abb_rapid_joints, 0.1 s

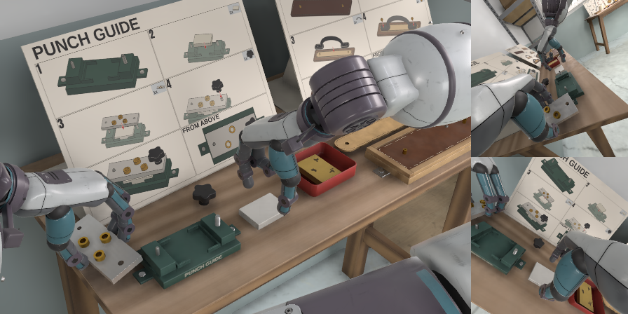R joints 89 32 -83 118 27 -86 79, 637 39 809, 0 1 -100, 100 10 0, 40, tips 21 17 153, 21 99 155, 9 55 93. L joints 75 62 -58 90 118 -61 -71, 686 309 799, 1 -21 -98, -17 96 -21, 48, tips 22 -24 153, 34 -92 155, 9 -93 155. Torso joints 423. Camera 36 544 1442, 65 -48 -59, -58 -81 2
T_ROB_R: MoveAbsJ [89.1,31.5,-83.3,118.5,27.4,-86.1,79.1], vmax, fine, tool0;
T_ROB_R: g_MoveTo 39.6;
T_ROB_R: Set_thumb [21.3,16.9,153.3];
T_ROB_R: Set_index [21.5,99.2,154.8];
T_ROB_R: Set_middle [8.7,54.6,92.6];
T_ROB_L: MoveAbsJ [75.0,61.6,-58.3,90.1,117.6,-60.6,-71.4], vmax, fine, tool0;
T_ROB_L: g_MoveTo 47.9;
T_ROB_L: Set_thumb [21.7,-24.4,153.4];
T_ROB_L: Set_index [34.4,-92.3,154.6];
T_ROB_L: Set_middle [8.9,-93.0,154.6];
Set_torso [422.7];

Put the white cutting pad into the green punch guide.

T_ROB_R: MoveAbsJ [88.7,30.8,-83.5,118.1,26.5,-87.6,80.4], vmax, fine, tool0;
T_ROB_R: g_MoveTo 40.0;
T_ROB_R: Set_thumb [21.4,16.5,153.3];
T_ROB_R: Set_index [21.5,99.4,154.8];
T_ROB_R: Set_middle [8.7,54.7,92.0];
T_ROB_L: MoveAbsJ [74.9,61.6,-58.3,90.1,117.6,-60.5,-71.4], vmax, fine, tool0;
T_ROB_L: g_MoveTo 33.2;
T_ROB_L: Set_thumb [25.1,-54.6,146.2];
T_ROB_L: Set_index [31.9,-76.4,151.8];
T_ROB_L: Set_middle [8.2,-80.3,151.4];
